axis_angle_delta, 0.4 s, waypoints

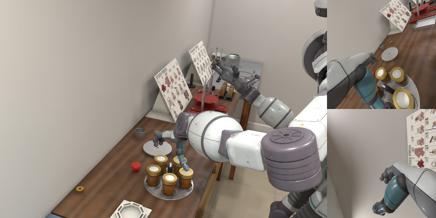R 496 -282 389, 24 66 71, 94 -35 1, 80, tips 21 7 153, 33 108 155, 9 108 155. L 583 273 126, 0 0 -100, -79 61 0, 119, tips 22 43 131, 30 -158 132, 6 -158 134. Base. Camera 307 1305 862, 27 -86 -43, -94 -33 7

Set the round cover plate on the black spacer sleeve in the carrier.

right position: 0.1 -0.1 0.0; gripper: 8.0; thumb: -0.1 0.0 0.0; index: 0.0 -0.1 0.0; middle: 0.0 0.1 0.0
left position: 5.1 -8.2 0.3; rotation: 0.45 -0.89 0.03 1.1; thumb: 0.0 -0.9 0.9; index: 0.0 1.0 1.0; middle: 0.0 1.1 1.0
base: 0.0 0.0 0.0
